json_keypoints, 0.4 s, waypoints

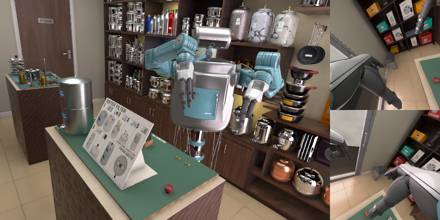R 655 -32 415, 5 24 -97, 99 -12 3, 96, tips 15 -12 123, 24 106 124, 6 107 125. L 682 145 380, 1 -19 -98, -99 14 -3, 72, tips 15 13 123, 15 -106 124, 6 -44 75. Base. Camera 1392 12 632, -93 -17 -34, -20 98 7
{"right": {"points": [648.7, -61.5, 530.9, 597.7, -25.5, 413.2, 712.9, -39.1, 416.3], "thumb": [15.1, -12.4, 122.9], "index": [23.6, 106.1, 124.2], "middle": [6.1, 106.6, 125.5]}, "left": {"points": [681.6, 167.9, 497.9, 636.9, 152.0, 378.4, 728.0, 138.9, 381.5], "thumb": [15.3, 12.5, 122.9], "index": [15.2, -105.6, 123.7], "middle": [6.2, -43.6, 74.8]}, "base": [0.0, 0.0, 0.000]}

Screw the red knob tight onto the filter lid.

{"right": {"points": [648.0, -63.9, 531.2, 597.3, -27.6, 413.4, 712.4, -41.2, 416.7], "thumb": [15.6, -12.7, 123.5], "index": [23.6, 106.3, 124.4], "middle": [6.1, 105.7, 124.8]}, "left": {"points": [681.1, 165.5, 498.3, 636.2, 150.1, 378.9, 727.4, 137.0, 381.9], "thumb": [15.1, 12.6, 123.1], "index": [15.1, -105.7, 123.8], "middle": [6.2, -43.6, 74.6]}, "base": [5.0, 10.2, 0.030]}
